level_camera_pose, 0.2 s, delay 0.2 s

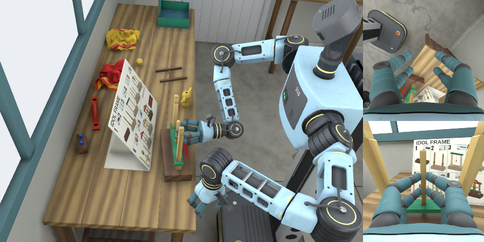R 57 945 866, -99 -2 -12, -13 2 99, 4, tips 18 -10 130, 19 10 130, -19 10 130, -19 -10 130. L 143 908 530, 1 100 2, -85 2 -52, 43, tips 19 30 131, 19 -30 131, -19 -30 131, -19 30 131. Base. Camera 1098, 5 71 70, 100 -7 0
R514736466401498488487502599004t500500500i500500500m500500500r500500500 L536727383501600502415502448043t500500500i500500500m500500500r500500500 B500500500

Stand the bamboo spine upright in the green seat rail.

R514740467401499487487501599000t500517491i500472483m500471482r500529481 L536727383501600502415502448044m500499500
